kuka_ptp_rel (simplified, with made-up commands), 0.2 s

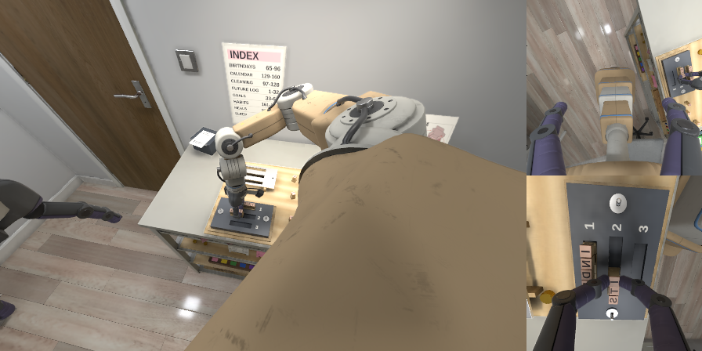R joints 58 52 -87 102 -70 -23 25, 306 -336 67, -1 2 -100, -35 94 2, 8, tips 0 -13 145, 0 12 146. L joints 132 -12 -108 80 -70 44 -87, 347 -2 409, 0 0 -100, 0 -100 0, 126, tips 0 75 146, 0 -74 147. Torso joints 652. Base. Head -60 50. Camera 54 -70 697, 32 -56 -77, -87 -50 0

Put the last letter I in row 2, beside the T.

R: PTP_REL {A1 -0.20, A2 -0.33, A3 -0.08, A4 -0.75, A5 0.41, A6 -0.03, A7 -0.50}
R: GRIP(0.0)
